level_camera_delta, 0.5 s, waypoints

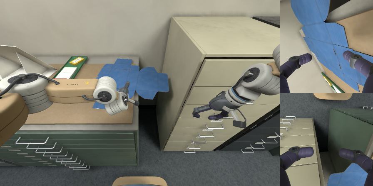R 263 406 247, -21 97 12, -98 -21 0, 42, tips 0 -30 130, 0 29 131. L -84 455 449, 1 56 83, -36 78 -52, 56, tips 0 39 143, 0 -34 138. Base. Head 0 46. Camera 552, 0 72 69, 100 0 0

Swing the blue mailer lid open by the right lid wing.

R500500500500500500501t500500499i500500500 L574507491514485472484t500489487i500506492 B500500500 E499500
